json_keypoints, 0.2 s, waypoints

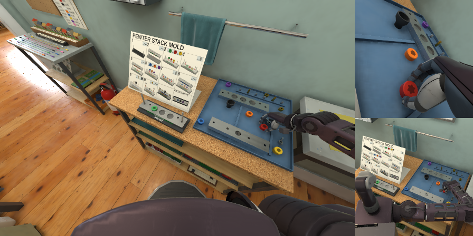R 399 -431 21, 0 0 -100, 100 8 0, 25, tips 12 20 104, 20 58 105, 6 58 105, -9 34 52, -18 34 47. Base. Camera 122 -6 508, 57 -2 -82, -3 -100 0
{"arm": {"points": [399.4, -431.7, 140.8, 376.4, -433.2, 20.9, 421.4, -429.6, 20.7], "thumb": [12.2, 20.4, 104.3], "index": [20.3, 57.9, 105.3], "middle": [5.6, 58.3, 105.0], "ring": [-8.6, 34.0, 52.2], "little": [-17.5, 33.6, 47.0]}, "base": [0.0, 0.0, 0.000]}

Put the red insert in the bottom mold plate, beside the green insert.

{"arm": {"points": [399.4, -431.7, 140.9, 383.8, -432.6, 21.0, 414.0, -430.2, 20.8], "thumb": [14.1, 37.4, 99.6], "index": [18.9, 47.3, 102.5], "middle": [5.3, 49.3, 102.1], "ring": [-8.6, 33.9, 50.8], "little": [-17.5, 33.3, 45.4]}, "base": [0.0, 0.1, 0.000]}
